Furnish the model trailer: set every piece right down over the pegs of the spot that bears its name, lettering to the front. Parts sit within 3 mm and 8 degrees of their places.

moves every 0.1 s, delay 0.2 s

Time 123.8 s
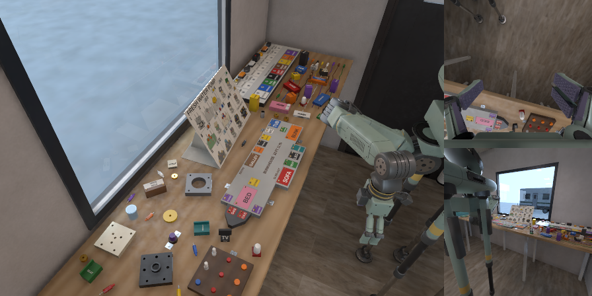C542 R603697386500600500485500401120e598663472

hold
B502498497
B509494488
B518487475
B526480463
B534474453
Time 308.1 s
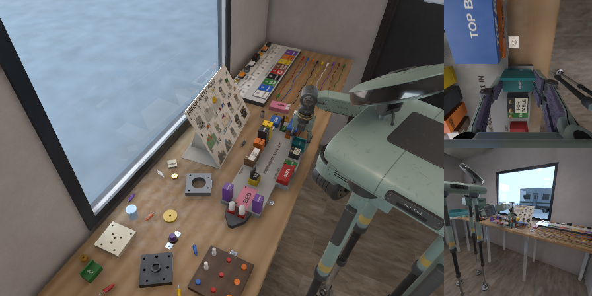C542 R585737517500600500589500455055e667683481

R500505500
hold
hold
R500500501500500500510
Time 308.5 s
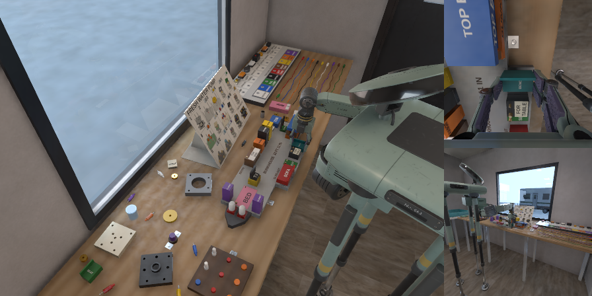C542 R585739517500600500589500455055e667684481

R500500501500500500508
R500500500
hold
hold
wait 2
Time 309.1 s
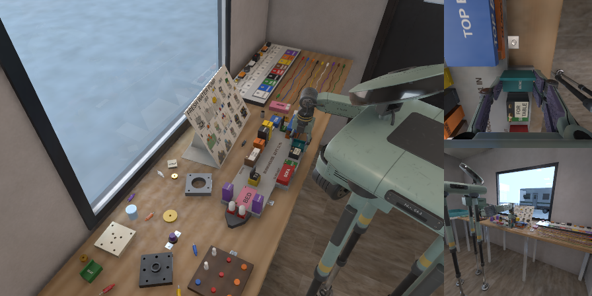C542 R585739517500600500589500455056e667684481

hold
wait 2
R500488500
R500475501
R501465505500498500500
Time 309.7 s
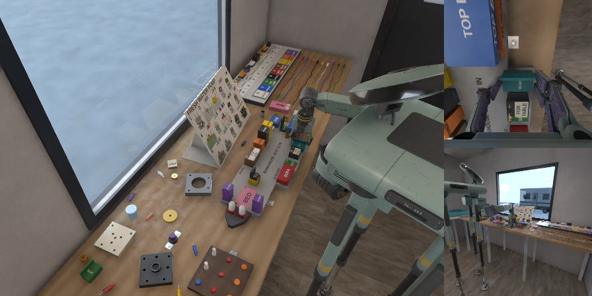C542 R585739517500600500589500455063e667684481

R503464512500494500488
R508470528500484500500
R511481543499474500500e490493511
R513491551499466500500e489497514
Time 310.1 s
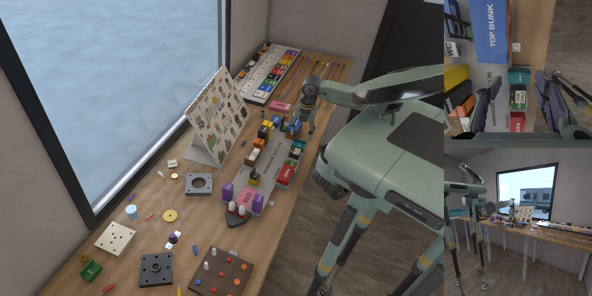C542 R586724521500600501592500461060e666678481

R514497551500462500500e488498515
R513501548501460500500e489500514
R513503547501458500500e488504516
R512504546501459500500e487508518
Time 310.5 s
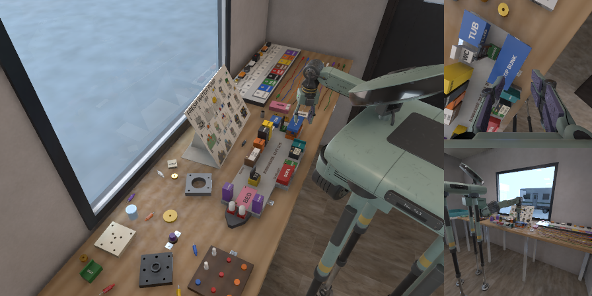C542 R591720542500600499599500511051e661677487

R513505547501459500500e484499517
R513507548501460499500e482498517
R514509550502461499500
R514515551501465500500
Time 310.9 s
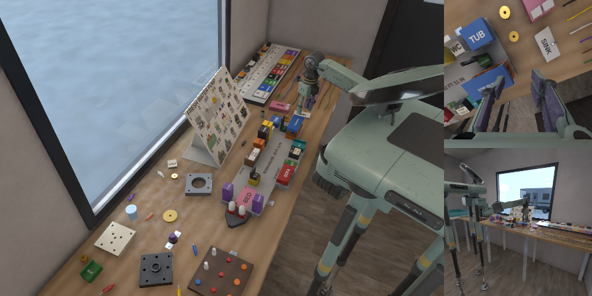C542 R596721562500600499575501566051e655678494

R513519546501472500500
R508521530501483499500
R504521515502492499500
R502514506502497499500
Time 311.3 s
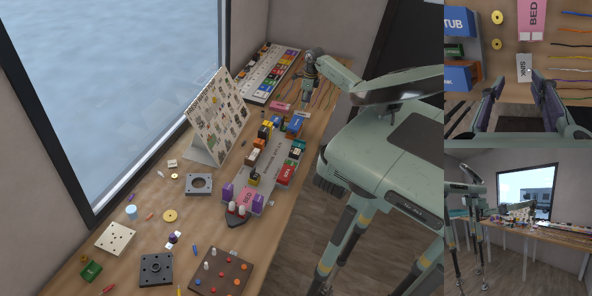C542 R601727582499600499538501593051e645682504

hold
hold
R500500500500500500500
hold
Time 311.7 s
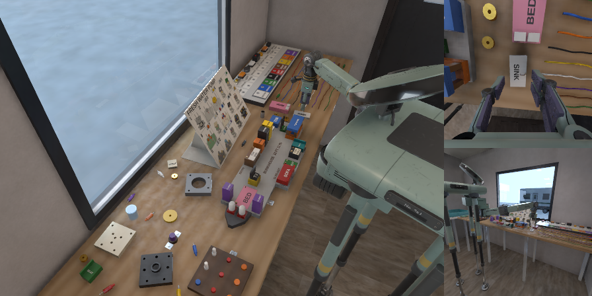C542 R602732584500600500534500594051e644685505

R500503500
R501515500
R501527500500501500500
R501532500
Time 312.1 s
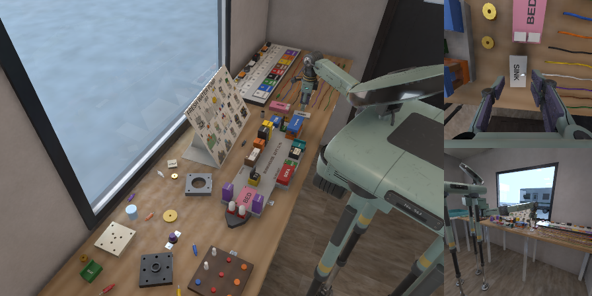C542 R602733584500600500533500594051e644685505

R500527500
R500515500
R500505500
hold
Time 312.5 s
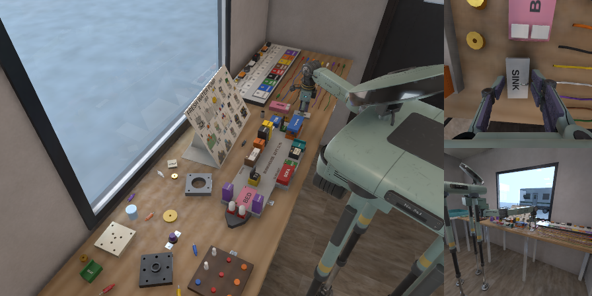C542 R602745584500600500534500594051e645691505

R500500500500500500482
hold
hold
hold
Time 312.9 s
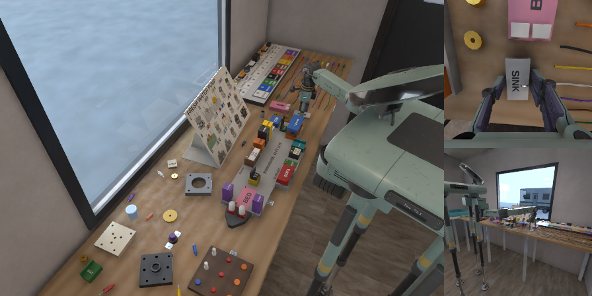C542 R602746584500600500534500594048e646691505

hold
hold
hold
hold
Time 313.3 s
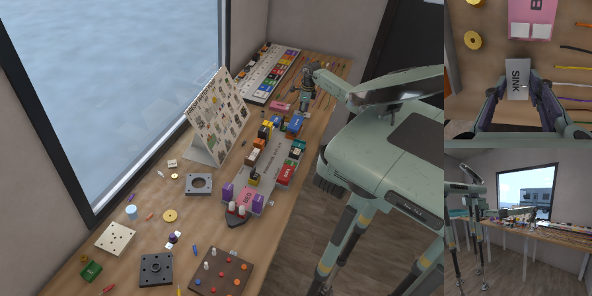C542 R602746584500600500534500594041e646691505

R500486500
R499470499
R497456497500499500500
R493450492500498500500
R482455478500493500500
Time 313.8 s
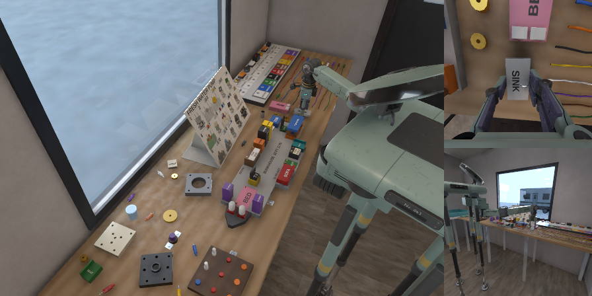C542 R602739584500600500534500594041e645688505

R470465464500487500500
R462477455499482500500
R459486452499478500500
R457492450499475500500
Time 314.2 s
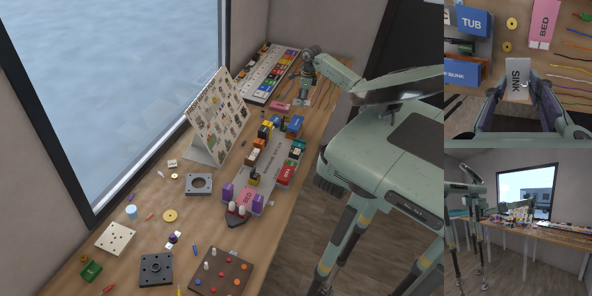C542 R594720575500600501524499597041e646678502

R458496449499472500500e500487495
R457497449498470501500e496487498
R457497448498469501500
R456497449499469500500
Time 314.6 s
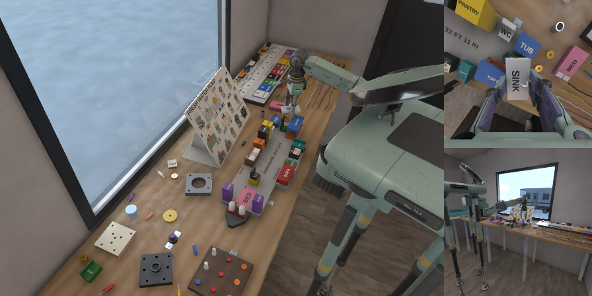C542 R577716554501600502488499599041e647674500

R457497450499470500500
R456497449499470500500
R457498449499471501500
R456501448499473501500
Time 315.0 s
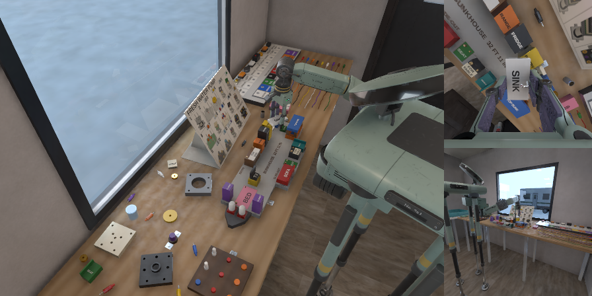C542 R558714531501600501445500584041e642672503

R457506450499477501500
R461517454499481500500
R468526462499486500500
R479529476499492501500
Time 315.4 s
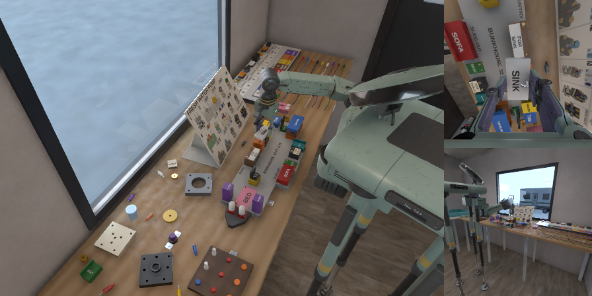C542 R540715509500600501417500556041e629671510

R491526490
R498516498
hold
hold
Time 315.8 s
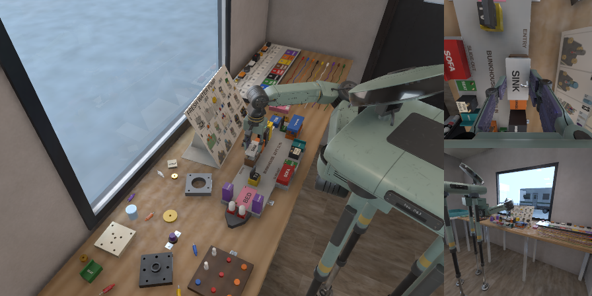C542 R531726498500600500410500544041e619674514

R500500500
hold
R500502501
R500503501
R500505501
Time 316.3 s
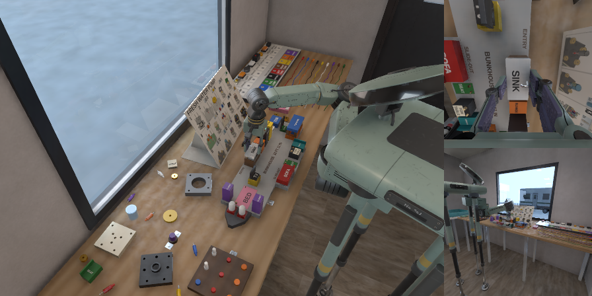C542 R531727498500600500410500544041e620675515

R500505500
R500505500
R500505500
R500504500
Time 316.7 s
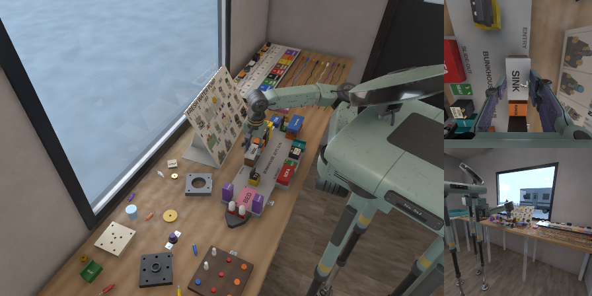C542 R531729498500600500410500544041e620676515

hold
hold
R500500500500500500510
R500500500500500500508
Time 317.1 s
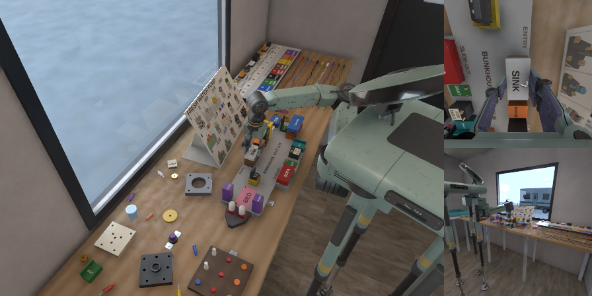C542 R531731498500600500410500544041e620676515

hold
hold
hold
hold
